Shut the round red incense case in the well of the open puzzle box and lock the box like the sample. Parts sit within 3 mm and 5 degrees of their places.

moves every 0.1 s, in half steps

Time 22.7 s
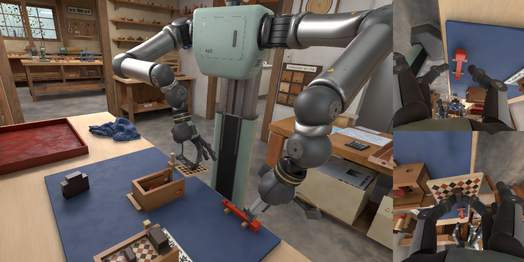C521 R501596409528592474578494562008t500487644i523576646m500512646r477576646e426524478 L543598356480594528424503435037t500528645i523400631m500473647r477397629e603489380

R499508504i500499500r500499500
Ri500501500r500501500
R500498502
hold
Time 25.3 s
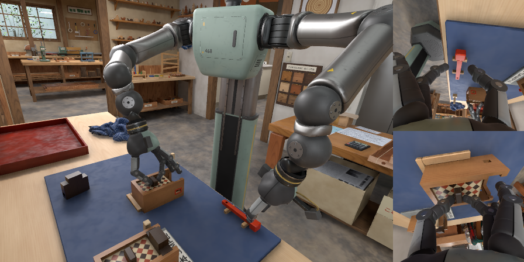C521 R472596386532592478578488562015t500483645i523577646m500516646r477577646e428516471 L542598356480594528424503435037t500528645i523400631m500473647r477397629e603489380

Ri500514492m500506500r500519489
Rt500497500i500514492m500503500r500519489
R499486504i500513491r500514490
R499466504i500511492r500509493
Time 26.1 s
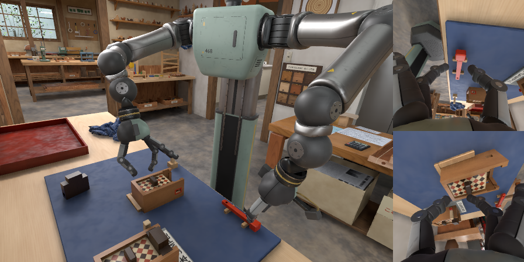C521 R461588387524592470590490542034t500473645i523601630m500525646r477602630e420514478 L543598356480594528424503435037t500528645i523400631m500473647r477397629e603489380

R393500515497570503500i500501499
R390504513497570505500
R396504512497568505500
R392502513497572505500e488496517
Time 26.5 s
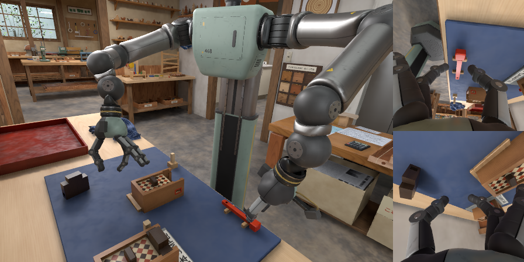C521 R437589389503592461599493490038t500471645i523602629m500527647r477602629e414516488 L542598356480594528424503435037t500528645i523400631m500473647r477397629e603489380

R396502512499568504500
R402502510499564506500
R420502510501554504500
R445500509500538502500
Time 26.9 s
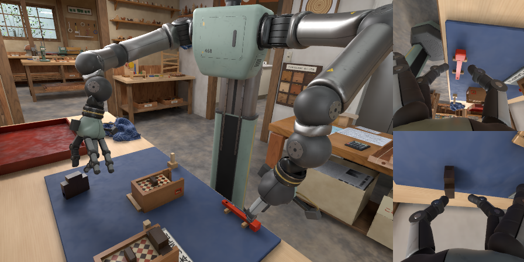C521 R415590390482592465584496445038t500471645i523602629m500527647r477602629e414515488 L542598356480594528424503435037t500528645i523400631m500473647r477397629e603489380

R468498505499522502500
R488498503
hold
hold
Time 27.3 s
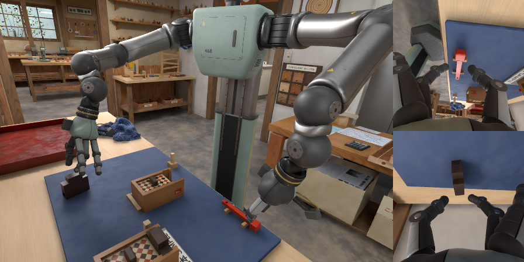C521 R411590391477591466578496437038t500471645i523602629m500527647r477602629e414515488 L542598356480594528424503435037t500528645i523400631m500473647r477397629e603489380

R501516498500498502500t500501500m500498500
R501532494502496501500t500504500m500495500
R501536496
R500530500t500504500m500495500
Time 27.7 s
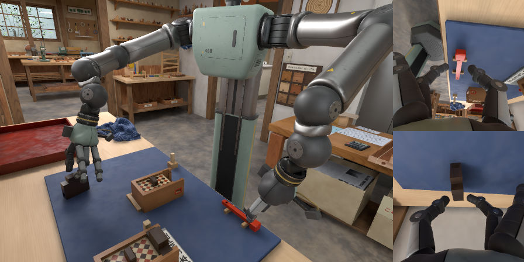C521 R411596389477592467579498439032t500473645i523602629m500523646r477602629e416517486 L542598356480594528424503435037t500528645i523400631m500473647r477397629e603489380

R501518504t500504500m500495500
R501508504t500504500m500495500
Rt500504500m500495500
Rt500504500m500495500
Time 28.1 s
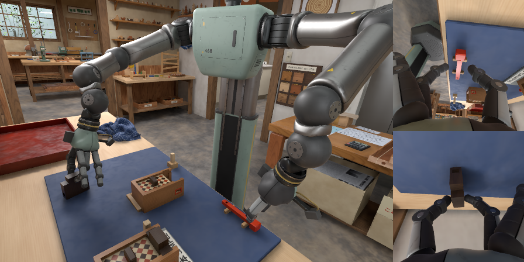C521 R411599389477592467579498439023t500477645i523602629m500518647r477602629e416519486 L542598356480594528424503435037t500528645i523400631m500473647r477397629e603489380

Rt500504500m500495500
Rt500504499i500500501m500493498
R500494502t500513495i500497503m500479490r500496504
R505474503500498500500t500522490i500494505m500467481r500494505
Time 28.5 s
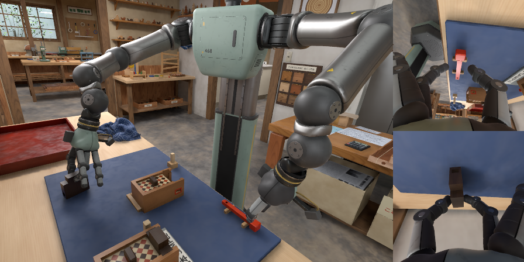C521 R411598389477592467579498439018t500479644i523601630m500515646r477601631e416518486 L542598356480594528424503435037t500528645i523400631m500473647r477397629e603489380

R515454505498492500500t500525488i500494505m500464478r500494505
R549448507498474500500t500525488i500494505r500494505
R585452511500454500500i500494505r500494505
R606458513502444500500t500524489i500493505r500493505
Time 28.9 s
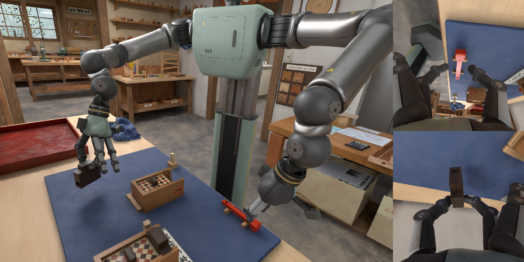C521 R425587391486591462592497460017t500481644i523594636m500515646r477594636e413516489 L542598356480594528424503435037t500528645i523400631m500473647r477397629e603489380

R610462516502440500500i500493505m500464479
R610466514500442500500i500493504
R612464513500440498500i500493504r500496503
R611464511500440498500r500495503
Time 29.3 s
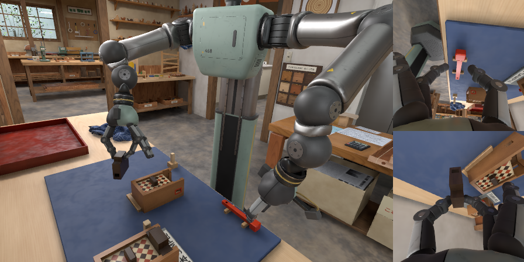C521 R449580393504591459600497504017t500481644i523586641m500515646r477589640e413514489 L542598356480594528424503435037t500528645i523400631m500473647r477397629e603489380

R613462511500440500500i500494503r500496502e511476469
R614464513502440500500i500495503r500499500e511458460
R611466511501440498500i500495502r500499501e517462457
R599492510500446498500r500496502
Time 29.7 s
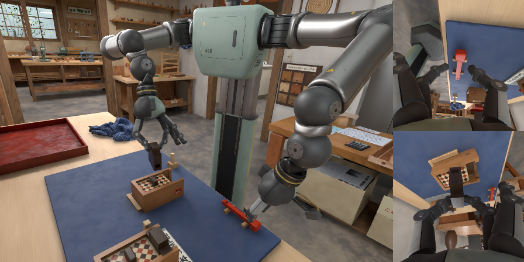C521 R474573396522591466588497548017t500481644i523580644m500515646r477586642e416507481 L543598356480594528424503435037t500528645i523400631m500473647r477397629e603489380

R585516511500454498500r500497502
R549534509500472500500i500498501r500501499
R517536504500490500500r500500499
R503524503
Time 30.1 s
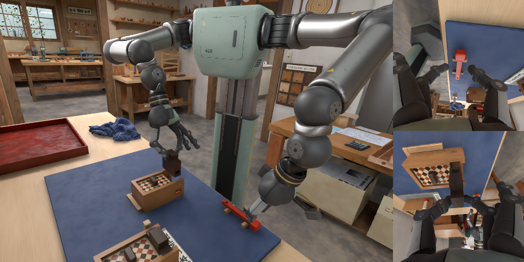C521 R484580397527592470578497563017t500481644i523578645m500515646r477583643e420510477 L542598356480594528424503435037t500528645i523400631m500473647r477397629e603489380

Rr500498501
Rr500495502
hold
R499500502 L500502502t500499500i500498498m500502500
